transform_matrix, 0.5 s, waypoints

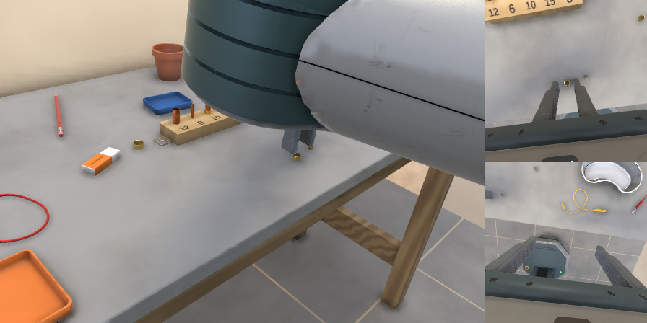R 567 -171 1070, 0 0 -100, 0 -100 0, 128. L 647 126 886, 6 0 -100, 0 -100 0, 31. Camera 303 601 1194, 59 -61 -52, -68 -73 8
right matrix: 1.000 0.000 -0.002 0.567 0.000 -1.000 -0.001 -0.171 -0.002 0.001 -1.000 1.070; gripper: 0.128
left matrix: 0.998 -0.003 0.056 0.647 -0.004 -1.000 0.002 0.126 0.056 -0.002 -0.998 0.886; gripper: 0.031

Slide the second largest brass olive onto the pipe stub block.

right matrix: 1.000 0.000 -0.001 0.567 0.000 -1.000 -0.001 -0.171 -0.001 0.001 -1.000 1.070
left matrix: 0.998 -0.004 0.056 0.649 -0.005 -1.000 0.003 0.124 0.056 -0.003 -0.998 0.863
